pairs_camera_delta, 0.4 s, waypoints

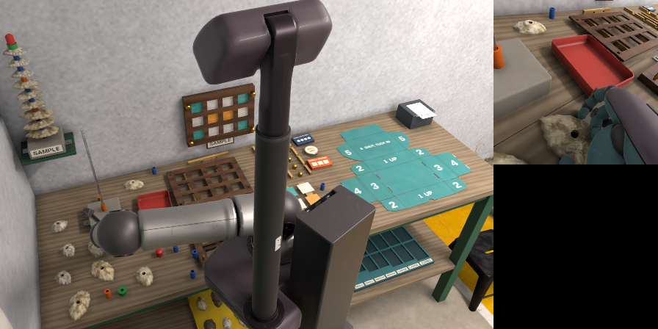R -407 256 1482, -30 60 74, 60 -49 63, 35, tips 16 12 114, 15 81 115, 7 43 74, -10 40 66, -21 39 59. Base. Camera 1152, 1 -77 -64

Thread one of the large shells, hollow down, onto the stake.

position x=-1 y=+5 z=+5 rotation rx=-0.1 ry=+0.0 rz=+0.0 grip=-17 thumb thumb_x=+0 thumb_y=+5 thumb_z=-3 index index_x=+1 index_y=-4 index_z=-2 middle middle_x=+0 middle_y=+1 middle_z=-3 ring ring_x=+0 ring_y=+0 ring_z=-3 little little_x=+0 little_y=+0 little_z=-3
